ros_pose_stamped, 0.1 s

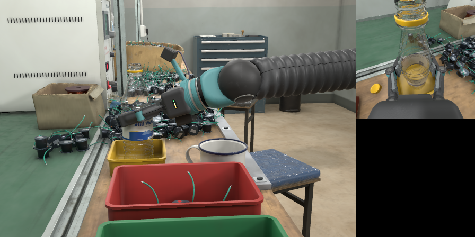R 592 531 870, 85 40 -34, 42 -91 0, 61. Camera 3 1049 1060, 65 -72 -24, -75 -66 -1
pose: {position: {x: 0.5920, y: 0.5311, z: 0.8705}, orientation: {x: -0.799, y: -0.179, z: -0.560, w: 0.124}}
gripper: {position: 0.0606}

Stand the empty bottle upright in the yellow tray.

pose: {position: {x: 0.5919, y: 0.5310, z: 0.8703}, orientation: {x: -0.800, y: -0.179, z: -0.559, w: 0.124}}
gripper: {position: 0.0957}
